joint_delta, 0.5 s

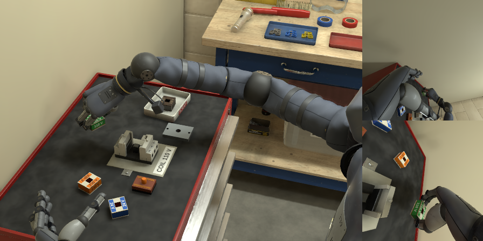R joints 84 33 -64 65 70 -59 -44, 765 -224 84, 51 -29 -81, 49 87 0, 39, tips 15 18 124, 24 72 125, 7 72 125, -10 41 57, -22 41 52. L joints 45 50 -17 105 95 -42 84, 592 193 254, 12 -98 16, -97 -8 21, 96, tips 15 12 123, 21 -106 124, 4 -106 125, -13 -107 122, -28 -104 102. Torso joints 643. Camera 217 728 918, 24 -75 -61, -95 -30 0

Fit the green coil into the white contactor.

R469607541652671454335485t501522495i499490498m499489497r500501499l500500500 L501500500500500499501500
